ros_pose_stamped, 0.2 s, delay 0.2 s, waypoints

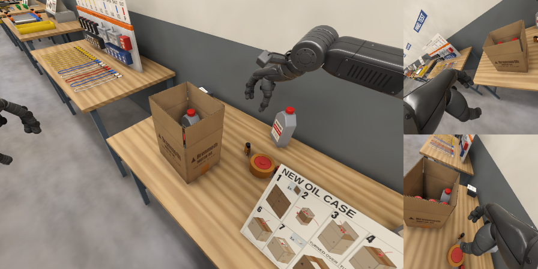R 571 -170 1154, -1 10 -100, 96 30 2, 58, tips 15 11 125, 23 83 126, 7 83 125, -10 40 66, -22 39 60. L 328 360 1221, 14 -1 -99, -99 9 -14, 58, tips 15 -11 124, 24 -83 126, 6 -84 126, -10 -40 66, -21 -39 59. Base. Head 0 43. Camera 74 1 1483, 72 0 -69, 0 -100 0
right_pose: {position: {x: 0.5713, y: -0.1697, z: 1.1538}, orientation: {x: -0.593, y: -0.804, z: -0.035, w: 0.034}}
right_gripper: {position: 0.0575}
right_thumb: {thumb_x: 0.0151, thumb_y: 0.0106, thumb_z: 0.1246}
right_index: {index_x: 0.0233, index_y: 0.0830, index_z: 0.1257}
right_middle: {middle_x: 0.0068, middle_y: 0.0833, middle_z: 0.1253}
right_ring: {ring_x: -0.0099, ring_y: 0.0400, ring_z: 0.0660}
right_little: {little_x: -0.0216, little_y: 0.0388, little_z: 0.0599}
left_pose: {position: {x: 0.3277, y: 0.3595, z: 1.2207}, orientation: {x: -0.673, y: 0.736, z: -0.052, w: 0.047}}
left_gripper: {position: 0.0577}
left_thumb: {thumb_x: 0.0146, thumb_y: -0.0107, thumb_z: 0.1243}
left_index: {index_x: 0.0238, index_y: -0.0831, index_z: 0.1257}
left_middle: {middle_x: 0.0059, middle_y: -0.0836, middle_z: 0.1255}
left_ring: {ring_x: -0.0098, ring_y: -0.0402, ring_z: 0.0661}
left_little: {little_x: -0.0215, little_y: -0.0387, little_z: 0.0594}
base: {forward: 0.0000, left: 0.0000, turn_left: 0.000}
head: {pan: -0.001, tilt: 0.759}

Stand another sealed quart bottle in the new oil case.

right_pose: {position: {x: 0.5412, y: -0.2796, z: 1.1538}, orientation: {x: -0.587, y: -0.808, z: -0.034, w: 0.037}}
right_gripper: {position: 0.0571}
right_thumb: {thumb_x: 0.0152, thumb_y: 0.0104, thumb_z: 0.1246}
right_index: {index_x: 0.0233, index_y: 0.0832, index_z: 0.1257}
right_middle: {middle_x: 0.0068, middle_y: 0.0834, middle_z: 0.1253}
right_ring: {ring_x: -0.0099, ring_y: 0.0399, ring_z: 0.0659}
right_little: {little_x: -0.0214, little_y: 0.0387, little_z: 0.0599}
left_pose: {position: {x: 0.3283, y: 0.3596, z: 1.2209}, orientation: {x: -0.675, y: 0.735, z: -0.050, w: 0.048}}
left_gripper: {position: 0.0580}
left_thumb: {thumb_x: 0.0147, thumb_y: -0.0104, thumb_z: 0.1243}
left_index: {index_x: 0.0238, index_y: -0.0828, index_z: 0.1257}
left_middle: {middle_x: 0.0058, middle_y: -0.0832, middle_z: 0.1255}
left_ring: {ring_x: -0.0098, ring_y: -0.0404, ring_z: 0.0661}
left_little: {little_x: -0.0213, little_y: -0.0386, little_z: 0.0593}
head: {pan: -0.004, tilt: 0.759}
